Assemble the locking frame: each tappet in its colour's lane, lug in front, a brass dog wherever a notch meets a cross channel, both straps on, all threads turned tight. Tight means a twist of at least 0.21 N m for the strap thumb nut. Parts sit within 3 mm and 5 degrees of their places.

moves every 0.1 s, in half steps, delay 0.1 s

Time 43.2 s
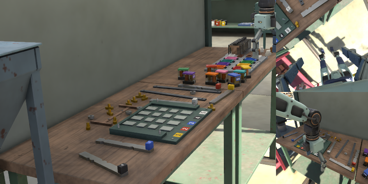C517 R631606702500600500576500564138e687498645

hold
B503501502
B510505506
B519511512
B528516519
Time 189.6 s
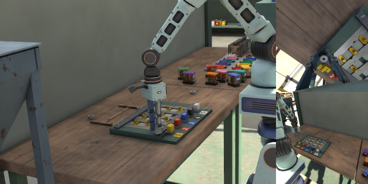C517 R504654632500600500456500590032e562519625

R547500515
R539500518
R517500517
R495500512
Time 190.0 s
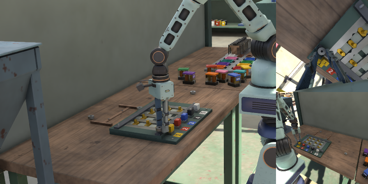C517 R512654636499600501456499590032e566515628

R472500502
R463500490
R455500483
R463500480
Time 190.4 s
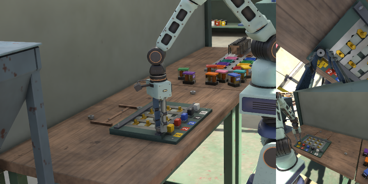C517 R508654635501600500455500589033e563517628

R485500483
R507500486
R528500496
R539500510
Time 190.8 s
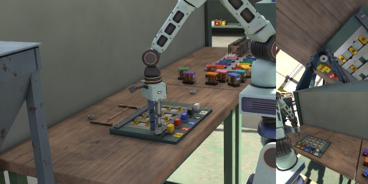C517 R504655632500600501456499590033e562519626

R547498517
R539498518
R517500517
R495500512
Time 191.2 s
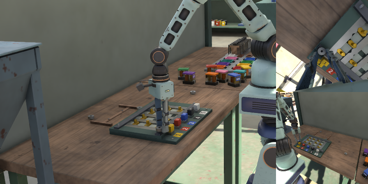C517 R511654635499600501456499590032e566515628

R472500502
R463500490
R455500483e483518481
R463500480
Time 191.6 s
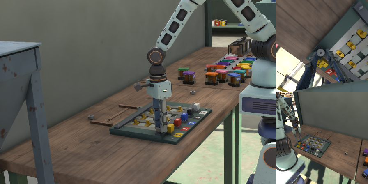C517 R508654635501600500455500589033e563517628

R483500483
R507500488
R528500498
R535500508
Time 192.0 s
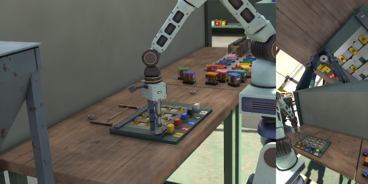C517 R504654632499600501456499590033e563518626

R525500509
R506500508
hold
R500500502
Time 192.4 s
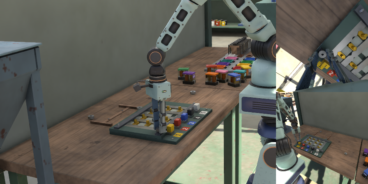C517 R508654634499600501456499590032e564517627

hold
hold
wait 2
R498500500
hold
